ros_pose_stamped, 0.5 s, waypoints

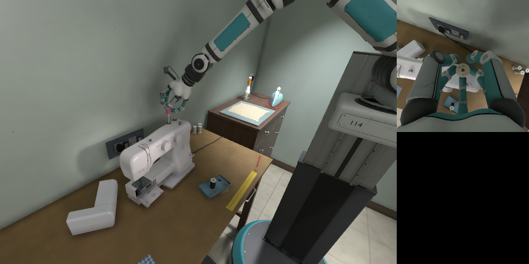R 273 -713 371, 17 -58 -79, -78 41 -47, 36, tips 0 -25 147, 23 -8 147, 11 16 148, -21 28 147, -18 -6 148. Camera 805 -138 676, -70 -51 -50, -62 78 7
pose: {position: {x: 0.2729, y: -0.7132, z: 0.3710}, orientation: {x: 0.445, y: -0.836, z: 0.316, w: 0.064}}
gripper: {position: 0.0362}
thumb: {thumb_x: 0.0000, thumb_y: -0.0246, thumb_z: 0.1469}
index: {index_x: 0.0234, index_y: -0.0075, index_z: 0.1467}
middle: {middle_x: 0.0108, middle_y: 0.0160, middle_z: 0.1483}
ring: {ring_x: -0.0205, ring_y: 0.0276, ring_z: 0.1466}
little: {little_x: -0.0184, little_y: -0.0059, little_z: 0.1480}

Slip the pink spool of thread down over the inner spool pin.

pose: {position: {x: 0.2729, y: -0.7132, z: 0.3473}, orientation: {x: 0.445, y: -0.836, z: 0.316, w: 0.064}}
gripper: {position: 0.0213}
thumb: {thumb_x: 0.0000, thumb_y: -0.0245, thumb_z: 0.1469}
index: {index_x: 0.0231, index_y: -0.0074, index_z: 0.1465}
middle: {middle_x: 0.0031, middle_y: 0.0097, middle_z: 0.1442}
ring: {ring_x: -0.0204, ring_y: 0.0276, ring_z: 0.1465}
little: {little_x: -0.0098, little_y: -0.0012, little_z: 0.1437}
